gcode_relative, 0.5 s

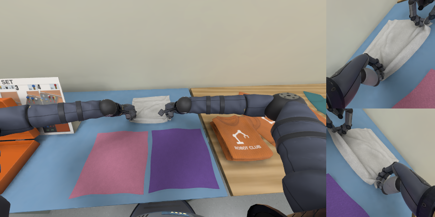R 558 -65 16, 2 0 -100, 94 33 2, 0, tips 16 44 122, 23 58 125, 5 56 124, -10 43 56, -22 42 51. L 557 164 16, 1 0 -100, -95 32 -1, 0, tips 16 -45 121, 23 -58 124, 6 -56 123, -10 -43 56, -22 -42 51. Base. Head -3 46. Camera 131 -4 533, 70 -4 -72, -5 -100 0

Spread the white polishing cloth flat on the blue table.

T1 G91 G1 X-5.1 Y-0.3 Z-1.0 A0.0 B-0.2 C0.0 S20.8
T1 M100 (thumb) -1.0 -22.7 5.1
T1 M100 (index) 2.0 13.4 2.9
T1 M100 (middle) 0.9 12.1 3.1
T1 M100 (ring) 0.8 -2.1 9.0
T1 M100 (little) 0.2 -2.4 7.3
T2 G91 G1 X-5.2 Y0.0 Z-0.7 A0.1 B0.0 C0.0 S22.1
T2 M100 (thumb) -1.5 20.8 4.6
T2 M100 (index) 1.0 -9.8 2.3
T2 M100 (middle) 0.8 -11.7 2.9
T2 M100 (ring) 0.1 2.1 9.0
T2 M100 (little) 0.5 3.2 8.0
